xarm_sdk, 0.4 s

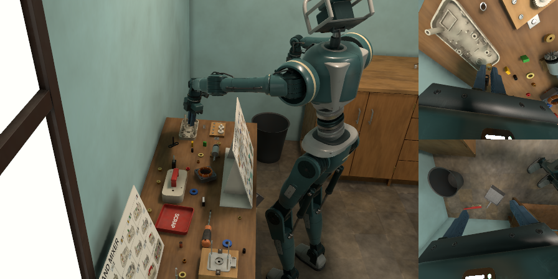R 498 -460 130, -1 -1 -100, -83 55 1, 92. L 578 275 88, 3 13 -99, -98 22 0, 12. Base. Camera -795 1560 1275, 57 -59 -56, -71 -70 2
right.set_servo_cartesian([498.4, -460.3, 130.0, 179.6, -0.6, -123.6])
right.set_gripper_position(713)
left.set_servo_cartesian([577.7, 275.5, 88.3, -179.8, 7.6, -102.5])
left.set_gripper_position(96)
base.move(0.0, 0.0, 0.0)

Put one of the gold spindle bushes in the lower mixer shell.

right.set_servo_cartesian([498.4, -460.2, 130.0, 179.6, -0.6, -123.6])
left.set_servo_cartesian([578.4, 275.7, 51.6, -179.8, 7.6, -109.5])
left.set_gripper_position(0)
